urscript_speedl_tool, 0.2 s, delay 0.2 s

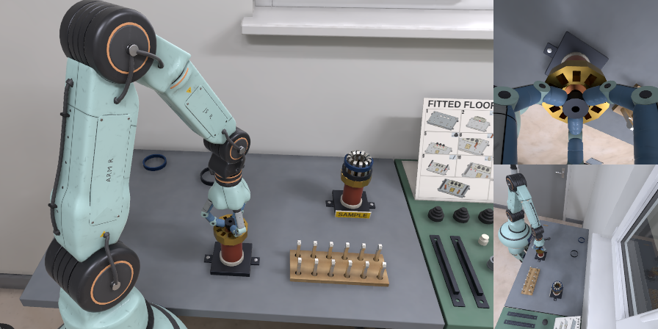R -45 767 736, 0 100 0, 100 0 -5, 22, tips 0 -19 131, 16 8 131, -17 9 131. Base. Camera 1755, 0 62 79, 100 1 0

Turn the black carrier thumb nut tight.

speedl(in_tool([-0.001, 0.000, -0.003, 0.00, -0.01, 2.07]), a=5)
rq_move(242)
set_thumb([0.000, 0.000, 0.000])
set_index([0.000, 0.000, 0.000])
set_middle([0.000, 0.000, 0.000])
set_base([0.000, 0.000, 0.00])
